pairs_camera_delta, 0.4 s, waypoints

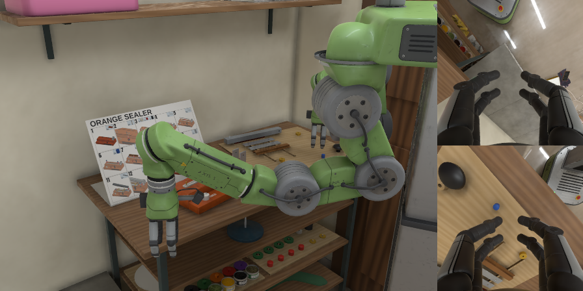R 400 -10 1666, 0 93 38, -21 37 -91, 25, tips 18 -20 147, 18 21 147, -18 20 147, -18 -21 147. L -121 229 946, 1 92 38, 2 38 -92, 35, tips 18 25 147, 18 -25 147, -18 -25 147, -18 25 147. Base. Camera 716, -1 -92 -38

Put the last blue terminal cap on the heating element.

R: position x=+53 y=+27 z=+35 rotation rx=+0.3 ry=+2.2 rz=+0.7 grip=-1 index index_x=+0 index_y=-1 index_z=+0 middle middle_x=+0 middle_y=+0 middle_z=+0 ring ring_x=+0 ring_y=-1 ring_z=+0 | L: position x=+0 y=+0 z=+0 rotation rx=-0.1 ry=+0.0 rz=+0.0 grip=+1 thumb thumb_x=+0 thumb_y=+1 thumb_z=+0 index index_x=+0 index_y=+0 index_z=+0 middle middle_x=+0 middle_y=+0 middle_z=+0 ring ring_x=+0 ring_y=+0 ring_z=+0 | base forward=+0 left=+0 turn_left=+0.0
